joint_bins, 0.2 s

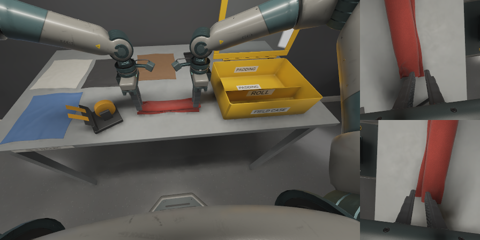R joints 110 27 -120 109 -77 66 -15, 553 -120 907, -3 0 -100, 100 -1 -3, 24. L joints 112 28 -123 108 -75 64 -19, 560 133 907, -3 0 -100, -100 0 3, 24. Torso joints 663. Base. Head -6 54. Camera 128 -7 1378, 58 -6 -82, -10 -100 0

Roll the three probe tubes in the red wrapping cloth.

129 127 125 131 126 124 131 47 128 129 127 130 125 126 130 48 129 128 128 128 128 128
